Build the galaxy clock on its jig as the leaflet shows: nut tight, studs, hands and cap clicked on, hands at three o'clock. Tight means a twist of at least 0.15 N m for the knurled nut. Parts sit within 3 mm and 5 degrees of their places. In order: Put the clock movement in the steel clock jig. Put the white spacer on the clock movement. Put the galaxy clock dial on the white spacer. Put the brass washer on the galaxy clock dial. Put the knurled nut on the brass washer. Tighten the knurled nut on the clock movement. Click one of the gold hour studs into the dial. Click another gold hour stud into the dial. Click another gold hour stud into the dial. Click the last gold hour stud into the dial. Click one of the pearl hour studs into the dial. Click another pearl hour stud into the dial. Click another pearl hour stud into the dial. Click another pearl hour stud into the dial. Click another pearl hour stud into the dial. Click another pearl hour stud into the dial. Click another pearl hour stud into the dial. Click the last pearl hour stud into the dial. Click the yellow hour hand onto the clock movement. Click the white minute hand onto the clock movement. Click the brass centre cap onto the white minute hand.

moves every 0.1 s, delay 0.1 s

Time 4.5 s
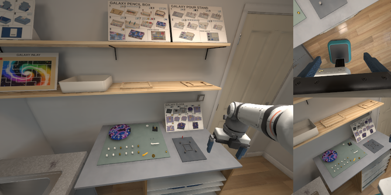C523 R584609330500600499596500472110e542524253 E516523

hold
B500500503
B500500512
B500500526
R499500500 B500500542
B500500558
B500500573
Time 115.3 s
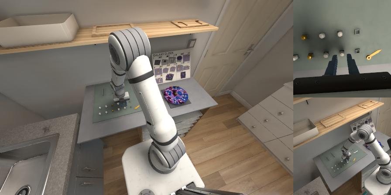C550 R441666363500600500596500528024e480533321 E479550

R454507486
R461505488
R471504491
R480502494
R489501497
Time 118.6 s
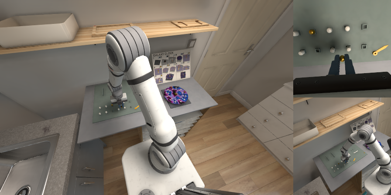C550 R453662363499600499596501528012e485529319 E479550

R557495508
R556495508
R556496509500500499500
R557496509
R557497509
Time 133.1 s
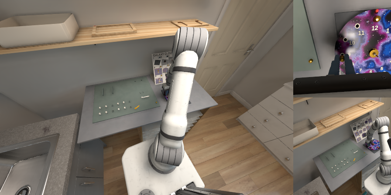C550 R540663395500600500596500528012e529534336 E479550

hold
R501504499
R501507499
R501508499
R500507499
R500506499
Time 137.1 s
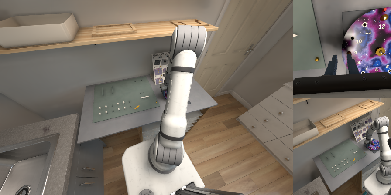C550 R531662392500600500596500528024e524532333 E479550

R448498483
R447498484
R446499484
R446500483
R446501483
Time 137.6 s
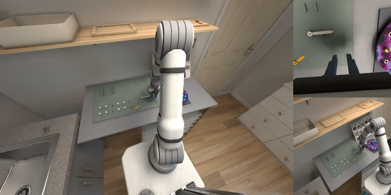C550 R502661383501600500596499528024e511528328 E479550

R447502483
R446504484
R446505484
R446507483
R447508483
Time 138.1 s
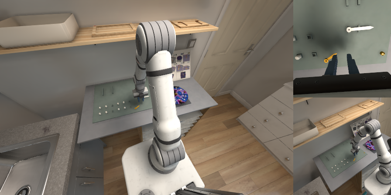C550 R477663375501600500596499528024e497529325 E479550

R448508484
R450508485
R455507487
R463506488
R472504492
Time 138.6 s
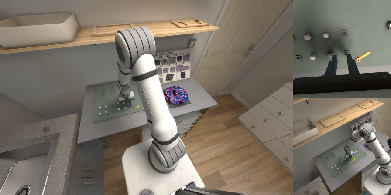C550 R452667367501600500596499528024e484532324 E479550

R481503494500500501500
R489502497
hold
hold
hold
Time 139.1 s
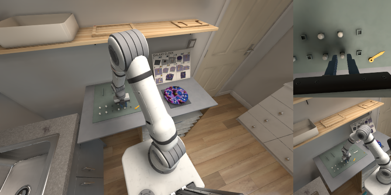C550 R448668366500600500596500528024e481533324 E479550

hold
R501505499
R501509499
R501512499
R500511499
R500507499
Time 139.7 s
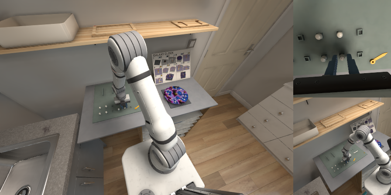C550 R449672365500600500596500528024e480535326 E479550

R500502500
hold
R500500500500500500476
R500500500
hold
hold
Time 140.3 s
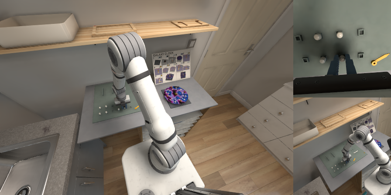C550 R449673366500600500596500528013e479536326 E479550

hold
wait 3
R501492500
R504485501
R515483507
R527487513
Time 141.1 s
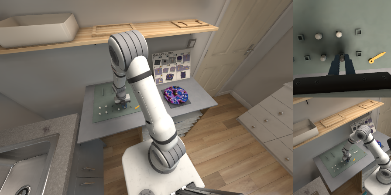C550 R451668367500600500596500528012e483533324 E479550

R539490519
R546492522
R550492523
R551492524
R551492524
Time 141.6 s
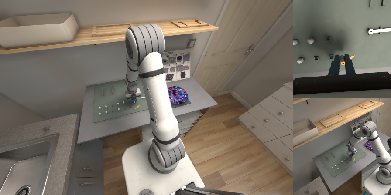C550 R473664377499600500596501528012e496530327 E479550

R551492524
R551493524
R551493525
R551494525
R551496524
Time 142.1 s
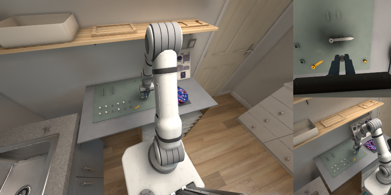C550 R499660390499600500596501528012e509530331 E479550

R551497524
R551497524
R551498524
R551499524
R551500524
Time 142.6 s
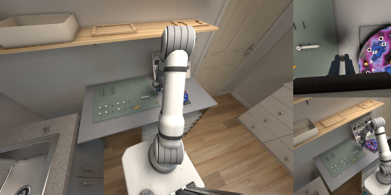C550 R525659402499600500596501528012e521534337 E479550

R550501524
R550502524
R550502524500500499500
R550502524
R548502523
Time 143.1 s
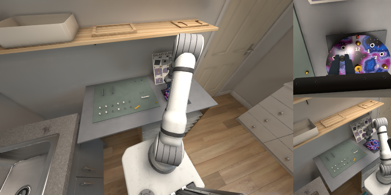C550 R550660415499600499596501528012e534543345 E479550

R543502520
R535503516
R524507511
R514510507
R506508503
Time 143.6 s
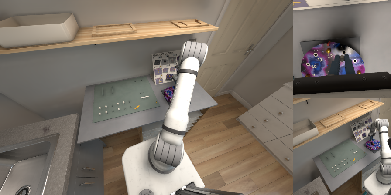C550 R566663422499600499596501528012e542551350 E479550

hold
hold
hold
hold
R499503500
R499506500
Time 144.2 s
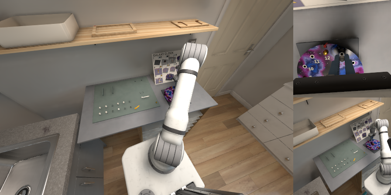C550 R566664423500600500596500528012e543552351 E479550

R499508500
R500507500
R500506500
R500506500
hold
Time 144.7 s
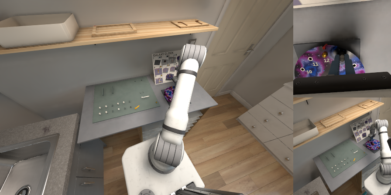C550 R566668423500600500596500528012e543553352 E479550

hold
hold
R500500499
R500501498
R500503498
R500505499
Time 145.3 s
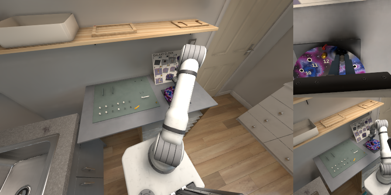C550 R566668423500600500596500528012e543553352 E479550

R500507499500500500500
R499509499
hold
hold
R500508498
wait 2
R500505499
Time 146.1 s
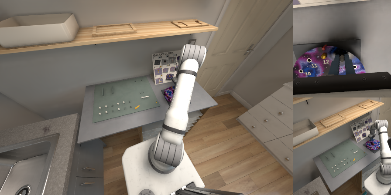C550 R566668423500600501596500528012e543554353 E479550

R500503499
R500500499
R500497500
hold
hold
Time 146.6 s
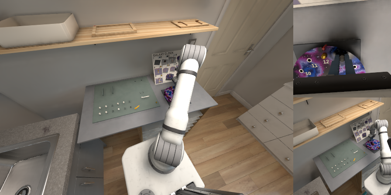C550 R566668423500600500596500528012e543553352 E479550

hold
hold
hold
R500500500
R500501500500500500512
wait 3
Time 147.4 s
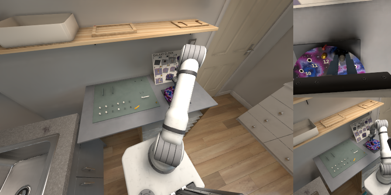C550 R566668423500600500596500528024e543553352 E479550

hold
hold
R500492499
R497484498
R484482494
R469487490
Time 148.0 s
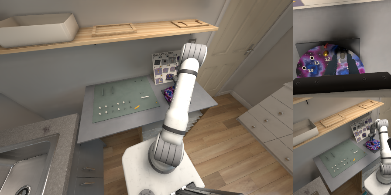C550 R562663421500600500596500528024e541550350 E479550

R455492486
R448495483
R445497480
R444497480
R444497481
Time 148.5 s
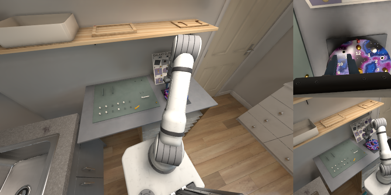C550 R539661413500600500596499528024e528541344 E479550

R443498481
R443499480
R443500481
R444501481
R444502481
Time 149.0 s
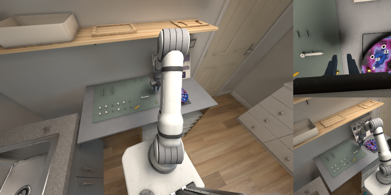C550 R510660403501600500596499528024e514535338 E479550

R444503480
R443503480
R443505481
R444506481
R444507481
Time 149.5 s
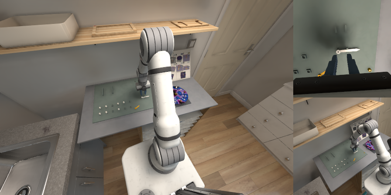C550 R481663393501600500596499528024e499534334 E479550

R444508481
R444508481
R446508481
R452506483
R459506486499500501500
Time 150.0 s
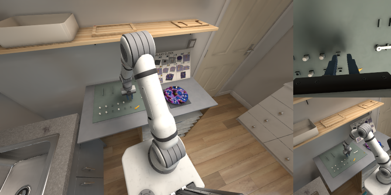C550 R452667383501600500596499528024e485537332 E479550

R469504490
R478503493
R489501496500500501500
R496500498
hold
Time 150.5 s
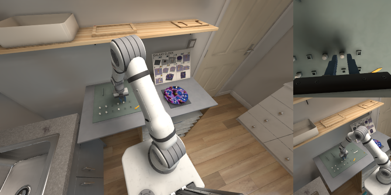C550 R444668380500600500596500528024e479539331 E479550

hold
hold
R501505500
R501509499
R500512499
R500511500
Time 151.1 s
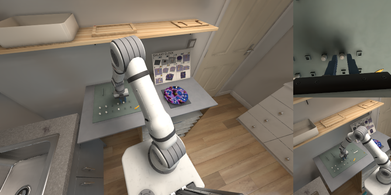C550 R444671380500600500596500528024e478540332 E479550

R500507500
hold
hold
R500499500500500500476
hold
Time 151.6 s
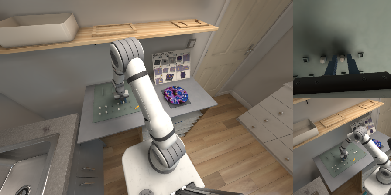C550 R444673380500600500596500528024e478541333 E479550

R500500500
hold
hold
hold
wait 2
R501492500
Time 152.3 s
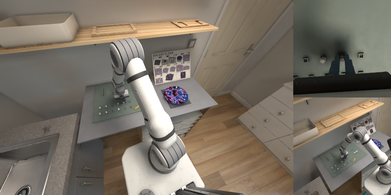C550 R444673380500600500596500528012e478541333 E479550

R505485501
R517483505
R532488508
R544492512
R551493514
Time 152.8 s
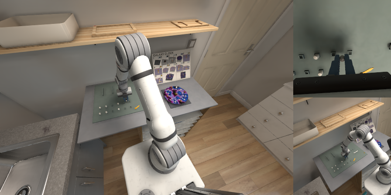C550 R455666383500600500596500528012e486537332 E479550

R555493515
R556493516
R556493516
R556494515
R556494515
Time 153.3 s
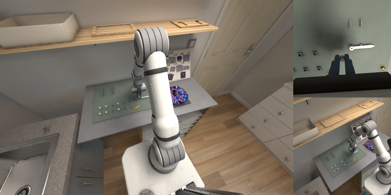C550 R483663391499600499596501528012e501533334 E479550

R556495515
R556495516501500499500
R556497516
R556498515
R556499515
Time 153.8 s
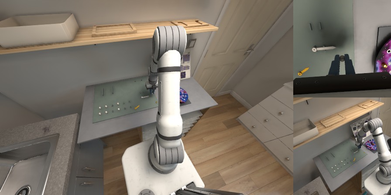C550 R512661399499600500596501528012e515534336 E479550

R556499516500500499500
R556500516
R556501515
R556502515
R556502515
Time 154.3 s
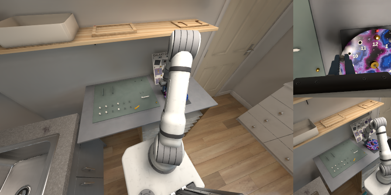C550 R540661407499600500596501528012e529538341 E479550

R555503515
R555503515
R553503515
R547502513
R540502510
